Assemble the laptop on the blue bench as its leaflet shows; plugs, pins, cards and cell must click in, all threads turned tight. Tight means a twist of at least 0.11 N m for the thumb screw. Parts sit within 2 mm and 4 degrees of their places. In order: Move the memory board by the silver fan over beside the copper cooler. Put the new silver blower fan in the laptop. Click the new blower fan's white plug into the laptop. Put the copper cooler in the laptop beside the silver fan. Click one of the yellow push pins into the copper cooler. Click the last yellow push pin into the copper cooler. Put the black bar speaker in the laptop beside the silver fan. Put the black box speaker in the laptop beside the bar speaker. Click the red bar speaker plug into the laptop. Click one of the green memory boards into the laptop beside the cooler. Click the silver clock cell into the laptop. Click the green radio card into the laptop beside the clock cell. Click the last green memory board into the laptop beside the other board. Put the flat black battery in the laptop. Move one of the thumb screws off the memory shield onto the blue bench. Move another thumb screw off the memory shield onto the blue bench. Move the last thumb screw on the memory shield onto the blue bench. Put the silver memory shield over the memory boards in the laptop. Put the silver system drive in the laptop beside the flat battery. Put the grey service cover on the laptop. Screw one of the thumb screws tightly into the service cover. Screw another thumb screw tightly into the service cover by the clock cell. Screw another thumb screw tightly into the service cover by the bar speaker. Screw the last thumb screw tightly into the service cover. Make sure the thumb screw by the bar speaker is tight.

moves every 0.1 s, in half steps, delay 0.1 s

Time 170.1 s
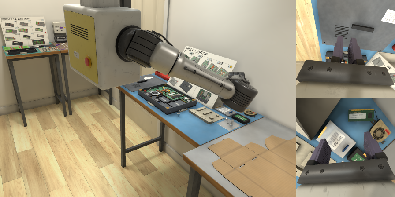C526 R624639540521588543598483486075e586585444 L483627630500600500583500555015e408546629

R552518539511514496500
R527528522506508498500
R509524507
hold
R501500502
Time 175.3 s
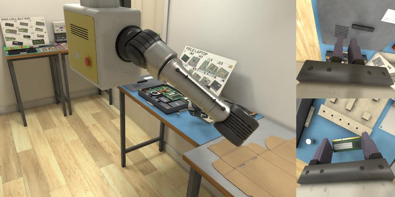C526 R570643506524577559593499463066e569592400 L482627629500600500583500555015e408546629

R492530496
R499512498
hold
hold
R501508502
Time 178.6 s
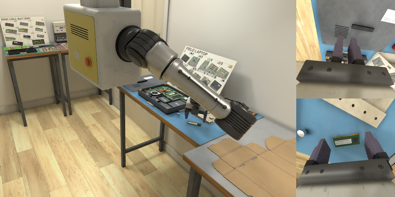C526 R567648505508598519593500463078e576595416 L483627630500600500583500555015e408546629

R500496500478500510500
hold
hold
hold
R501516502e501500502
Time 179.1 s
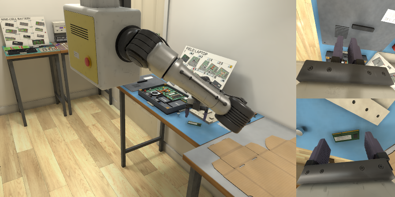C526 R566647505500600500593500463078e578596424 L482627629500600500583500555015e408546629

R500532500
R497534499
R497528499
R500520500
R500514500
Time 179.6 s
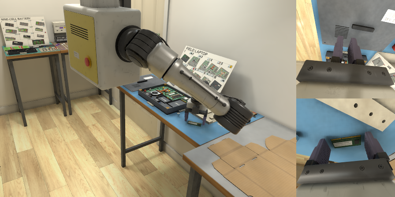C526 R566653505500600500593500463078e577597425 L482627630500600500583500555015e408546629

R500508500
hold
hold
R500502500500500500496
hold
R500502500500500500496
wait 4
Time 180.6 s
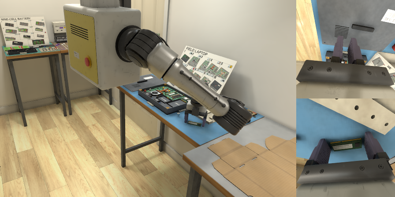C526 R566655505500600500593500463078e577598424 L483627630500600500583500555015e408546629

R500502500500500500496
R500502500500500500496
hold
R500502500500500500496
hold
R500502500500500500496
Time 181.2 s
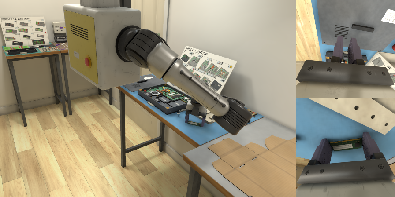C526 R566655505500600500593500463070e577598424 L482627630500600500583500555015e408546629

hold
hold
R500502500500500500496
hold
R500502500500500500496
R500502500500500500505
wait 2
R499476503500498500500
R498450507500496500500
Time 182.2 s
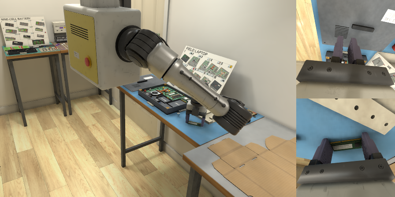C526 R566655505500600500593500463067e577598424 L482627630500600500583500555015e408546629

R494430532500488500500
R487430560500478500500
R477450591500464500500
R471478608500456500500
R469494615500454500500
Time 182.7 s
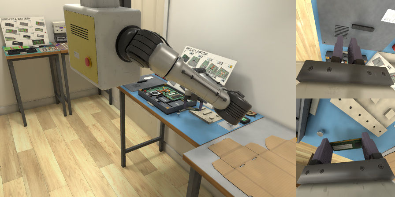C526 R563640519500600500599500483067e580595436 L483627630500600500583500555015e408546629

R472498616500454500500
R472500616500454500500e487490619
R472500616502454499500
R471500614502454499500
R470502613500454500500
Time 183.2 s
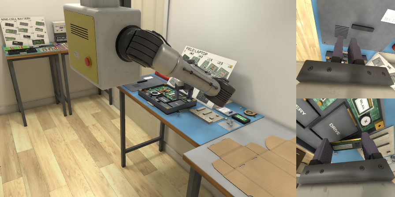C526 R555640550500600500597500526067e578595469 L483627630500600500583500555015e408546629

R472506606500458500500
R477512591502464499500
R487526558502476499500
R494536525502488499500
R500528506
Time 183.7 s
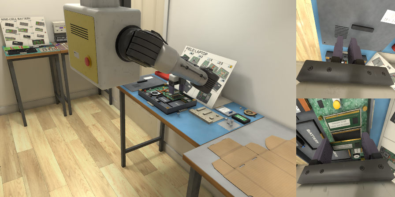C526 R549644573500600499584500555067e567592493 L482627630500600500583500555015e408546629

R502512499
hold
hold
R500506500
R500512500
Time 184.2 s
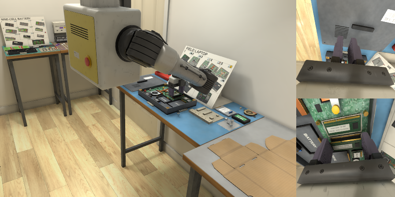C526 R549646573500600500583500555067e566593493 L482627630500600500583500555015e408546629

R500514500
R500512500
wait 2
R500504500500500500510
R500504500500500500505
hold
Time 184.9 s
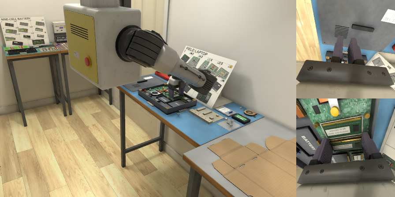C526 R549649573500600500583500555067e565594493 L483627630500600500583500555015e408546629

hold
hold
hold
R498496501
R498490501
R500486500500500500460
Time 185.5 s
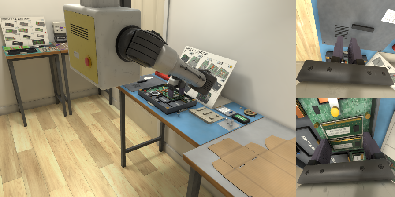C526 R549648573500600500583500555072e565594494 L482627630500600500583500555015e408546629

R502492499500500500460
R500498500500500500460
R500500500500500500462
hold
hold
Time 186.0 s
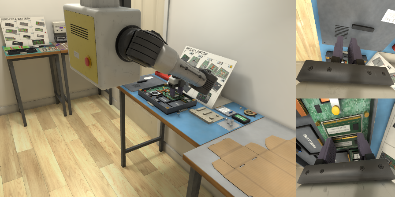C526 R549647573500600500583500555045e566593494 L482627630500600500583500555015e408546629

hold
hold
R500504500
R500510500
R498514501
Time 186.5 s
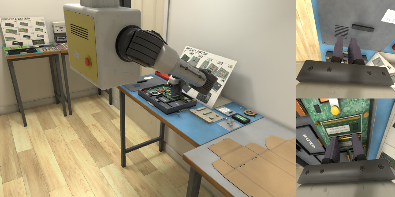C526 R549647573500600500583500555029e566593494 L482627630500600500583500555015e408546629

R498514501
R500516500
R500522500
R500524500
hold
hold
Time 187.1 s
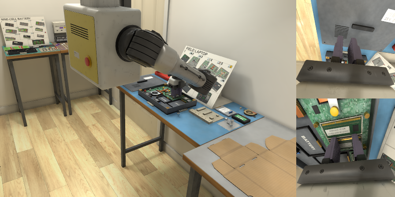C526 R549648573500600500583500555029e565594494 L483627629500600500583500555015e408546629

R498500501
R498480501
R498458501
R502452499
R502470499
hold
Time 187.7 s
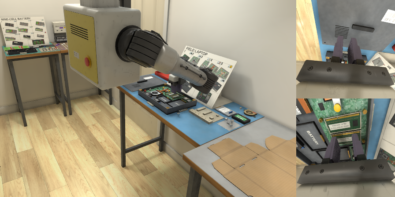C526 R549642573500600500583500555029e567592494 L482627630500600500583500555015e408546629

hold
R500500500
hold
hold
R501500502
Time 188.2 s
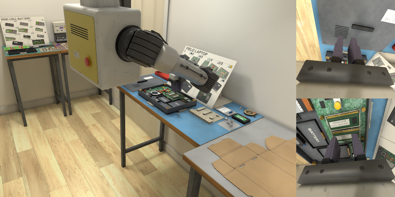C526 R549640573500600500583500555029e567591494 L483627630500600500583500555015e408546629

hold
hold
hold
R508478493e513484495
R520460484500500500533
R551464465
